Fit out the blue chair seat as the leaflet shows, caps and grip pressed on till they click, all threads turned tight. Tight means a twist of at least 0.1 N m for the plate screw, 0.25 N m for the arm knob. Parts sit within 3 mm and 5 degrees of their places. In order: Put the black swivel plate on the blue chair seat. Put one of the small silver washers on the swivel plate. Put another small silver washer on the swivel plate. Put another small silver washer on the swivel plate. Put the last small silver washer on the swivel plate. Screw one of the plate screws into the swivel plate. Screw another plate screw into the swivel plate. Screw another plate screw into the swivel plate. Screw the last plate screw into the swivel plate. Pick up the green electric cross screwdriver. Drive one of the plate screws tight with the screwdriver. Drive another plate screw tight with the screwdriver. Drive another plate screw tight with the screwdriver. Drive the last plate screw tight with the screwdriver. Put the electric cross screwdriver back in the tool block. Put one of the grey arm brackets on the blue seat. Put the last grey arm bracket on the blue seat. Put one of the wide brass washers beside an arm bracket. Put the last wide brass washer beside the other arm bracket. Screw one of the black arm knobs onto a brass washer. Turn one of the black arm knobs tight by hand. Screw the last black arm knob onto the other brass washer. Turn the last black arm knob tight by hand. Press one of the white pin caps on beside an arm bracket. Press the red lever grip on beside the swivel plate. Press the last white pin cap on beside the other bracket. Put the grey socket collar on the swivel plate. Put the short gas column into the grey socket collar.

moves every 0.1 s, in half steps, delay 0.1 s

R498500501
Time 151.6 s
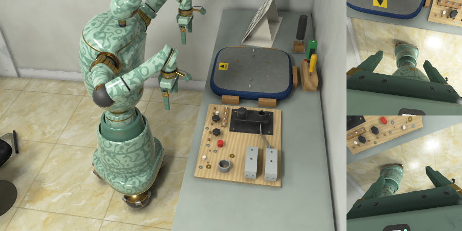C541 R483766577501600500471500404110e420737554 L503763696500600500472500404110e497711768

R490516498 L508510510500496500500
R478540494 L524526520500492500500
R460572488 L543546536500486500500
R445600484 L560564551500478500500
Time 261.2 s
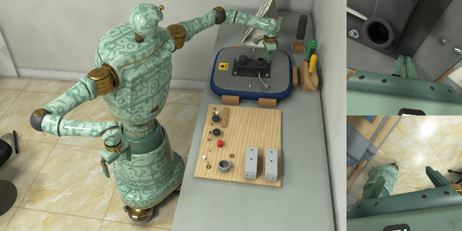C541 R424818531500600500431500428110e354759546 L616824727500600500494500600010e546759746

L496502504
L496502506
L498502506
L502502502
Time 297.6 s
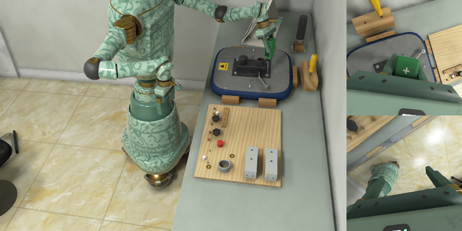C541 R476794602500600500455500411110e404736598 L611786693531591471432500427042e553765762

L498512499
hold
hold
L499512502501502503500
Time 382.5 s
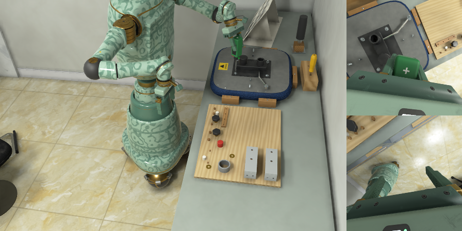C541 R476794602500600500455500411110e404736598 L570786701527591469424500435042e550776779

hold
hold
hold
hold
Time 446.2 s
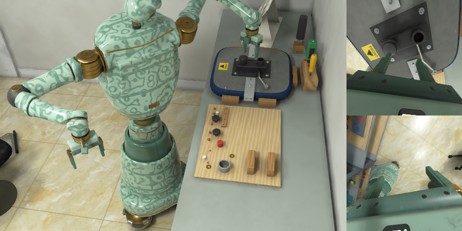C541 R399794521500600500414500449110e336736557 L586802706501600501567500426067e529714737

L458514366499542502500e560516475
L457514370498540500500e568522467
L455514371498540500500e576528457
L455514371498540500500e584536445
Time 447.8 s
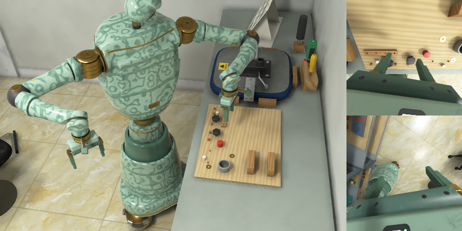C541 R399794521500600500414500449110e336735557 L546814598500600500454501411067e577753663

L442514378498540500500
L442514378498542500500
L443516380498540500500
L441524382498540500500
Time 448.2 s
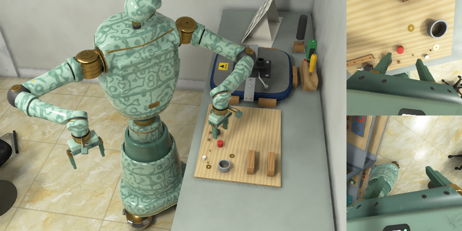C541 R399794521500600500414500449110e336735557 L532817569500600501427501431067e565760629

L443536390498538500500
L455546414498530500500
L473552447498518500500
L490542476498510499500
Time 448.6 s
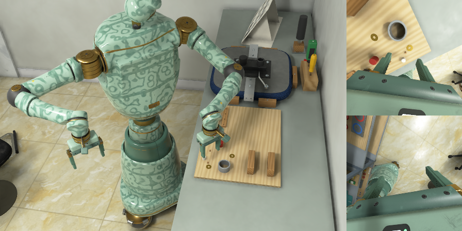C541 R399794521500600500414500449110e336735557 L521823550500600501414501449067e552764615

hold
L502506500498500500500
hold
L502500501498500500470
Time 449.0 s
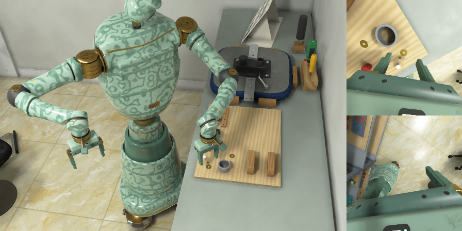C541 R399794521500600500414500449110e336735557 L520829546500600501412500453067e547767613

L502512501
L502530501
L500544502
L501546504
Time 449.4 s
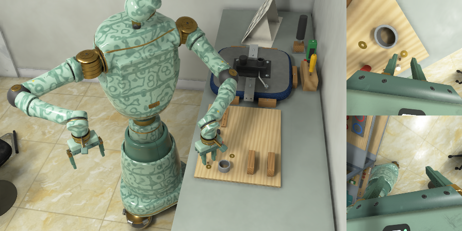C541 R399794521500600500414500449110e336735557 L520832546500600500412500453037e547768613

L501536504
L500524502
L500510500
hold
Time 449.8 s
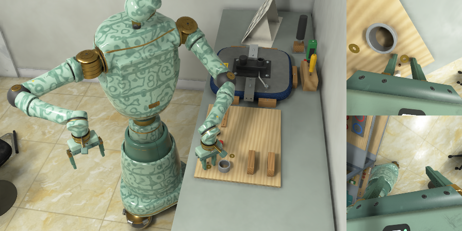C541 R399794521500600500414500449110e336735557 L520840547500600500412500453037e545772614

hold
L500502502500500500484
hold
L500500500
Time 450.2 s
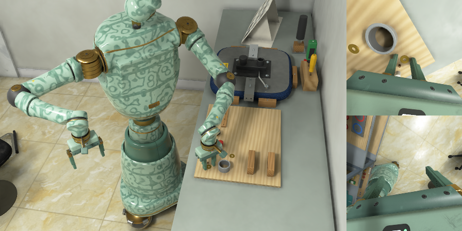C541 R399794521500600500414500449110e336735557 L520840547500600500412500453023e545772614

hold
L498500500
L499500502500500500497
hold
L500500500500500500497
L500500500500500500497
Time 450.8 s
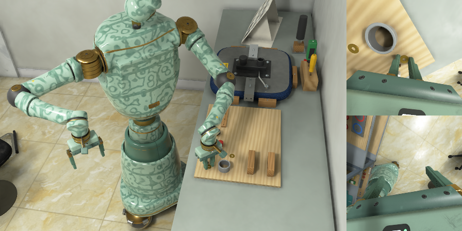C541 R399794521500600500414500449110e336735557 L520840547500600500412500453023e545772614

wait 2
L503478505500500500497
L511456514
L532442540
L552444570
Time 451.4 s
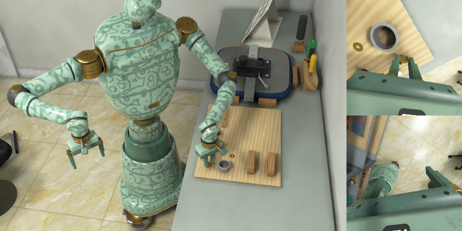C541 R399794521500600500414500449110e336735557 L522834549500600500412500453023e551769617

L567454593
L574466604
L573478610
L572486614
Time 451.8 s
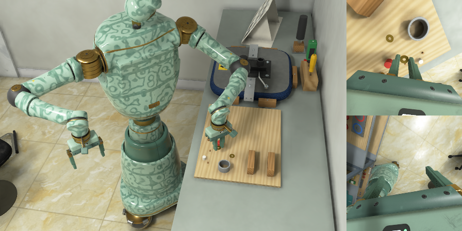C541 R399794521500600500414500449110e336735557 L536825568500600499412500453023e567764638

L571490617
L569490617
L565488618500500500500
L564488621
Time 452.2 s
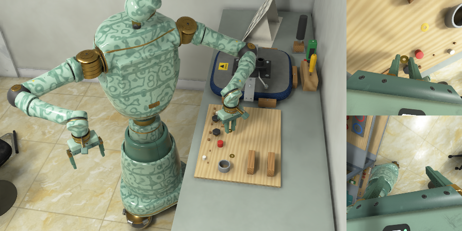C541 R399794521500600500414500449110e336735557 L549823589500600499412500453023e574760657

L562490621
L560490622
L556488622502500500500
L552488623
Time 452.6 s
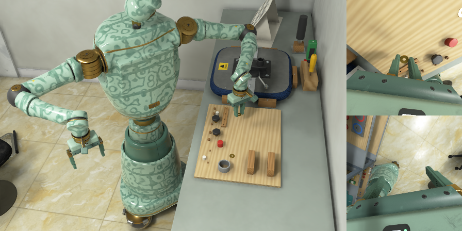C541 R399794521500600500414500449110e336735557 L562821614500600499412499453023e576750684

L548488624
L546488625
L545488627
L543488628
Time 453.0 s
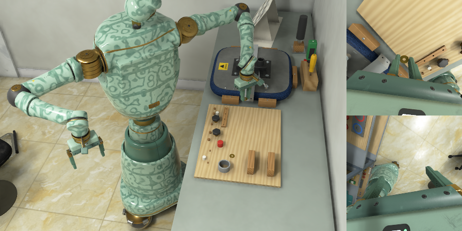C541 R399794521500600500414500449110e336735557 L574818644500600499412499453023e566728710

L540490624
L534496617e447450545
L524512585502502500500
L511526547
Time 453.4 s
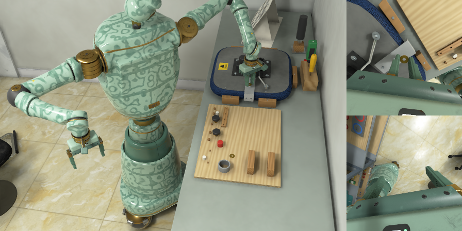C541 R399794521500600500414500449110e336736557 L581817667500600499412499452023e557717719

L505522519
L501508506
hold
hold
